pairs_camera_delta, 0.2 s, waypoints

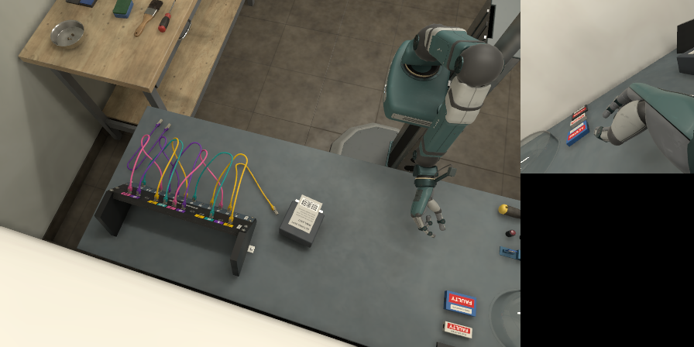R 550 177 1116, 54 84 0, -83 53 -15, 12, tips 15 28 124, 16 66 125, 6 44 74. Base. Camera 2090, -5 -38 -93

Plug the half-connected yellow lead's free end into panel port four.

position x=+0 y=+0 z=+0 rotation rx=+0.0 ry=+0.0 rz=-0.1 grip=+1 thumb thumb_x=+0 thumb_y=+1 thumb_z=+0 index index_x=+0 index_y=+0 index_z=+0 middle middle_x=+0 middle_y=+0 middle_z=+0 | base forward=+44 left=+0 turn_left=+0.2
